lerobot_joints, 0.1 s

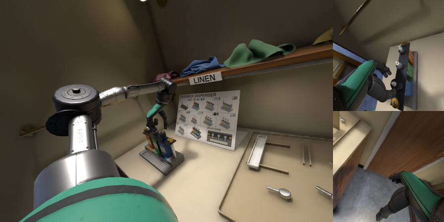R joints 37 54 -10 144 47 -101 46, 448 -217 94, 0 0 -100, 100 1 0, 96, tips 15 -12 123, 21 106 124, 4 106 125, -13 107 122, -28 104 102. L joints 29 124 -26 86 95 -104 123, 321 664 197, 0 -2 -100, 79 -61 1, 41, tips 15 -19 124, 23 -75 126, 6 -75 126, -10 -40 66, -22 -40 59. Torso joints 122. Base. Head 67 9. Camera 176 86 439, 32 91 -27, 88 -39 -27
{"right_j1.pos": 36.9, "right_j2.pos": 54.2, "right_j3.pos": -9.7, "right_j4.pos": 143.8, "right_j5.pos": 46.9, "right_j6.pos": -101.3, "right_j7.pos": 46.3, "right_grip.pos": 100, "right_thumb_x.pos": 15.0, "right_thumb_y.pos": -12.0, "right_thumb_z.pos": 123.1, "right_index_x.pos": 21.1, "right_index_y.pos": 105.6, "right_index_z.pos": 124.2, "right_middle_x.pos": 4.0, "right_middle_y.pos": 106.3, "right_middle_z.pos": 125.3, "right_ring_x.pos": -12.5, "right_ring_y.pos": 106.7, "right_ring_z.pos": 121.6, "right_little_x.pos": -28.1, "right_little_y.pos": 104.4, "right_little_z.pos": 102.2, "left_j1.pos": 28.9, "left_j2.pos": 124.4, "left_j3.pos": -25.8, "left_j4.pos": 86.2, "left_j5.pos": 95.0, "left_j6.pos": -103.6, "left_j7.pos": 123.0, "left_grip.pos": 43, "left_thumb_x.pos": 15.1, "left_thumb_y.pos": -18.5, "left_thumb_z.pos": 124.3, "left_index_x.pos": 23.5, "left_index_y.pos": -74.9, "left_index_z.pos": 125.5, "left_middle_x.pos": 6.3, "left_middle_y.pos": -74.9, "left_middle_z.pos": 125.6, "left_ring_x.pos": -9.7, "left_ring_y.pos": -40.2, "left_ring_z.pos": 66.3, "left_little_x.pos": -21.6, "left_little_y.pos": -39.6, "left_little_z.pos": 59.2, "t1.pos": 122.4, "forward.pos": 0.0, "left.pos": 0.0, "turn_left.pos": 0.0, "pan.pos": 67.0, "tilt.pos": 9.5}

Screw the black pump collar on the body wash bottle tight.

{"right_j1.pos": 37.0, "right_j2.pos": 54.1, "right_j3.pos": -9.8, "right_j4.pos": 143.7, "right_j5.pos": 46.9, "right_j6.pos": -101.3, "right_j7.pos": 46.3, "right_grip.pos": 100, "right_thumb_x.pos": 14.9, "right_thumb_y.pos": -12.0, "right_thumb_z.pos": 123.1, "right_index_x.pos": 21.1, "right_index_y.pos": 105.6, "right_index_z.pos": 124.3, "right_middle_x.pos": 3.9, "right_middle_y.pos": 106.3, "right_middle_z.pos": 125.3, "right_ring_x.pos": -12.6, "right_ring_y.pos": 106.7, "right_ring_z.pos": 121.6, "right_little_x.pos": -28.1, "right_little_y.pos": 104.3, "right_little_z.pos": 102.2, "left_j1.pos": 27.3, "left_j2.pos": 125.1, "left_j3.pos": -27.0, "left_j4.pos": 87.1, "left_j5.pos": 96.3, "left_j6.pos": -100.9, "left_j7.pos": 123.8, "left_grip.pos": 43, "left_thumb_x.pos": 15.2, "left_thumb_y.pos": -18.6, "left_thumb_z.pos": 124.8, "left_index_x.pos": 23.4, "left_index_y.pos": -75.4, "left_index_z.pos": 126.0, "left_middle_x.pos": 6.2, "left_middle_y.pos": -75.1, "left_middle_z.pos": 125.7, "left_ring_x.pos": -9.7, "left_ring_y.pos": -40.2, "left_ring_z.pos": 66.5, "left_little_x.pos": -21.5, "left_little_y.pos": -39.6, "left_little_z.pos": 59.2, "t1.pos": 122.3, "forward.pos": 0.0, "left.pos": 0.1, "turn_left.pos": 0.0, "pan.pos": 66.9, "tilt.pos": 9.5}
